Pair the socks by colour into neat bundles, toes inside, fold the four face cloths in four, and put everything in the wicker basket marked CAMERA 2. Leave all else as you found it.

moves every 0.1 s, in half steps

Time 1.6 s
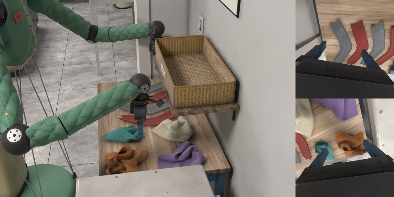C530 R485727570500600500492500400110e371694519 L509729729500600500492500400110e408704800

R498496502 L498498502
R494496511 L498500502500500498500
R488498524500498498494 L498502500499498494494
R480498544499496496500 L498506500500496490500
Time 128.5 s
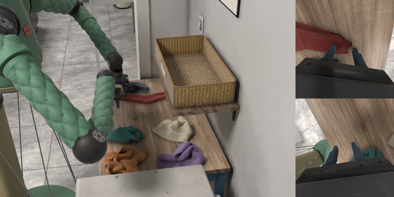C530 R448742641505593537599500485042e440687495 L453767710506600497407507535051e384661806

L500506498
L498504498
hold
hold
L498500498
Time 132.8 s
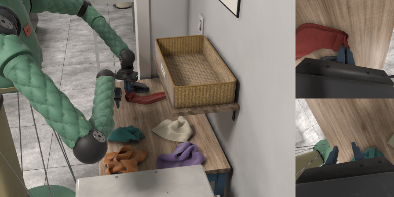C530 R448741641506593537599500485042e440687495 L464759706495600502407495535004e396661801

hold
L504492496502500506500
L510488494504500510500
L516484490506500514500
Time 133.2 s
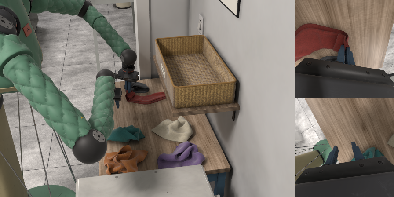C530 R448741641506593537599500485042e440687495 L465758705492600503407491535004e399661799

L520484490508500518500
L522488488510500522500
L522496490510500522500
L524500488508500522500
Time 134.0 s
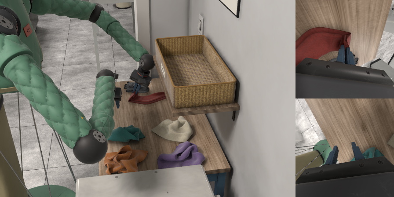C530 R448741641506593537599500485042e440687495 L475759701463592513414461533004e418665785

L516518492506500512500
L510518494506500510500
L506510496504500506500
L502504498
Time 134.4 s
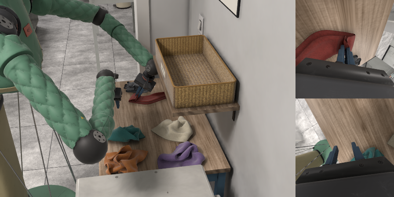C530 R448741641505593538599500485042e439687495 L478763700456588517417453531004e423668779

hold
hold
hold
L502498498498500500510
L506498496498500496515
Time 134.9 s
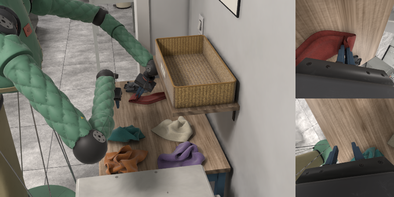C530 R448741641506593538599500485042e439687495 L479763700456589516417454531004e423668779

L508498494498500494500
L508496494498500492523
L506492496496500488500
L502484498494500482526
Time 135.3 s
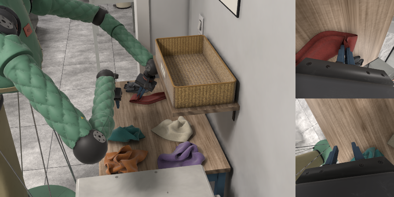C530 R448741641505593538599500485042e439687495 L480763699462591515415459532004e422668780

L500468500492500478500
L498456500490500474516
L494460500490500472500
L484474502490500474504
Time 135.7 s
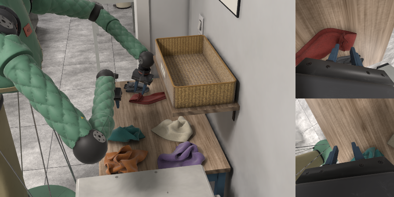C530 R448741641506593538599500485042e439687495 L480756699479598508409478535035e415664788

L464482506490500474500
L448490510490500476503
L444494510492500480500e446488538
L454494506494500486500
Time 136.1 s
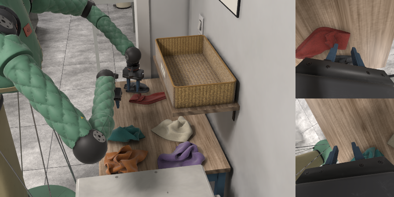C530 R448741641506593538599500485042e439687495 L471753701497600502407497535042e402661798

L474498502
L490498498498500498500
hold
hold
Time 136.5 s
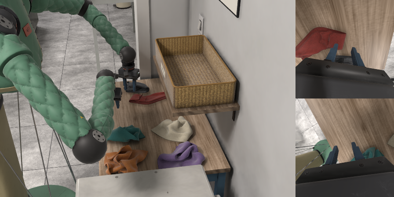C530 R448742641505593538599500485042e439687495 L468753702500600500406500535042e399660800

L512494506500494500500
L528492512500486500503
L548490516500478500500
L560490518500474500500
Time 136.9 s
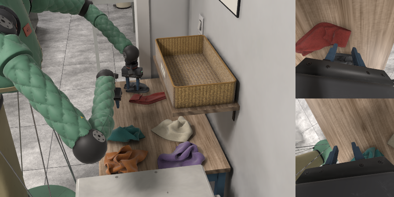C530 R448741641506593537599500485042e440687495 L474753704500600500404500526045e400660799

L568490518502470500503
L570492516502468500505
L570496510500470500500
L570496508500470498500e538510472
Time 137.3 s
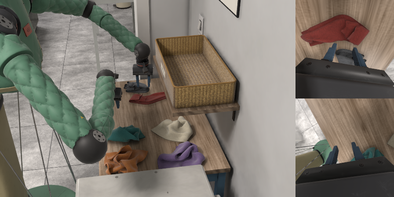C530 R448742641505593537599500485042e439687495 L489752708499600500400499505050e405661796

L570498504498470498500e540510470
L570500502498470498500e540514466
L570506498496470498500e540520462
L570512494496470498500
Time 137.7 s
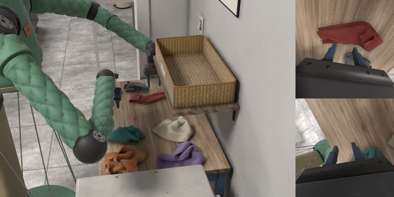C530 R448741641506593537599500485042e439687495 L505753709500600498402500482050e412663790

L570516490498470498500
L568516486498470498500
L554514486498476498500
L538510488498484498500
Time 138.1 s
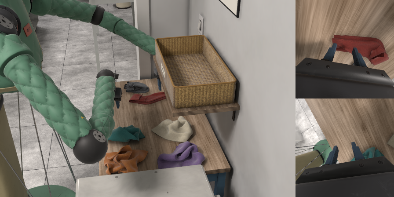C530 R448742641505593537599500485042e439687495 L519757707501600496407500462050e420668782

L520502492
hold
hold
L498498500
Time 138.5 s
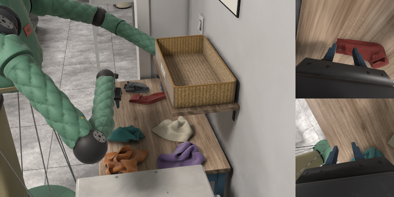C530 R448741641506593538599500485042e439687495 L522758706502600495409500459050e421669780

L496498500
L484492498500506500500
L470484496500512500497
L452478496498520500500
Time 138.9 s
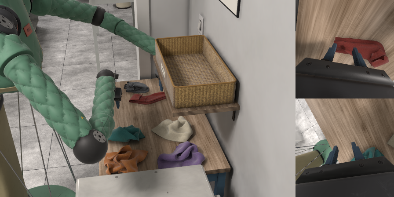C530 R448742641505593538599500485042e439687495 L519757706502600495407500463050e419668782

L438474494498528500500e482484524
L432476494498530500500e480482526
L434480492498530500497
L436488494500530500500
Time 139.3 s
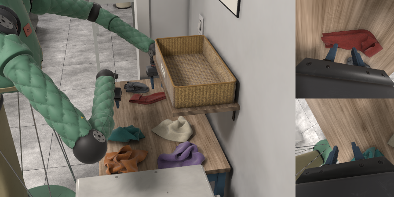C530 R448741641506593538599500485042e439687495 L505752704501600494401500483044e413664789

L436492492500530500500
L432496492500528496500
L426500490502528490500
L420506490502526488500
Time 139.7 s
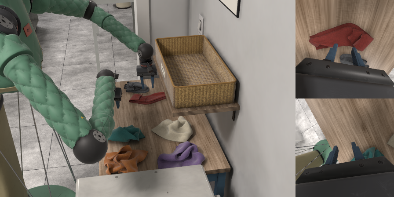C530 R448742641505593538599500485042e439687495 L491752703504600494400504505044e405663795

L420510490502526488497
L424512490502526486500
L432516490502526486496e470498516
L450516494502526486500
